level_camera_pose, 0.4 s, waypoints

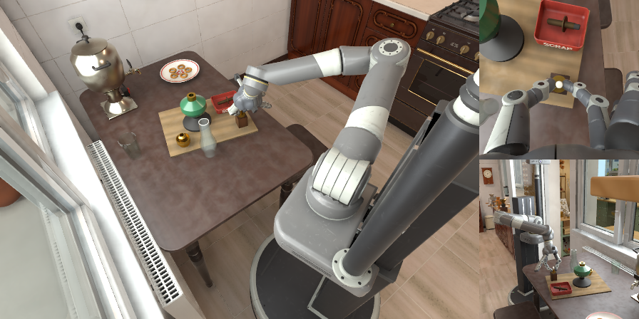R -32 810 921, -23 87 43, 88 0 47, 10, tips 0 -18 175, 30 121 160, 0 15 177, -30 121 160. Base. Camera 1656, -4 78 63, 100 5 0
R492703480477587543588500547010t500500500i500500500m500500500r500500500 B500500500

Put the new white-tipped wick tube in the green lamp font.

R492688480477587543588500548000t500513495i500488510m500482492r500487510
